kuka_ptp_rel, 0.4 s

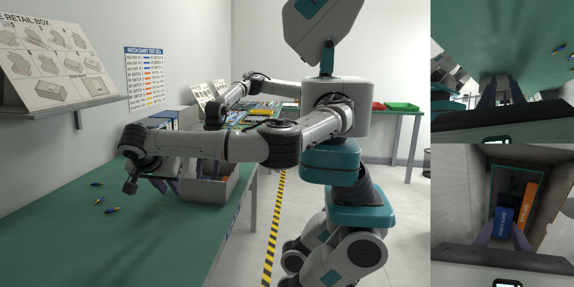R joints 101 -8 -108 74 -76 62 -13, 451 155 40, 8 21 -97, -100 -2 -9, 46. L joints 82 69 -82 66 -50 91 -91, 481 385 105, 2 -68 -73, 100 3 0, 33. Torso joints 287. Base. Camera 134 1122 461, 27 -93 -26, -96 -28 -1

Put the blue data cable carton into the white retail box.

R: PTP_REL {A1 -0.85, A2 -0.07, A3 -0.66, A4 -0.07, A5 -0.60, A6 -0.79, A7 0.08}
R: GRIP(56.4)
